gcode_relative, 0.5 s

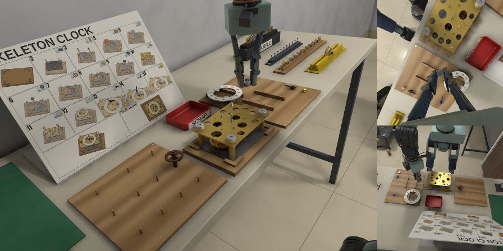R 490 -146 92, 0 -1 -100, 71 71 -1, 19. Base. Camera 130 451 396, 60 -60 -53, -75 -65 -11

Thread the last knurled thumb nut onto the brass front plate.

G91 G1 X-5.0 Y71.5 Z-1.6 A0.1 B0.0 C49.5 S13.2
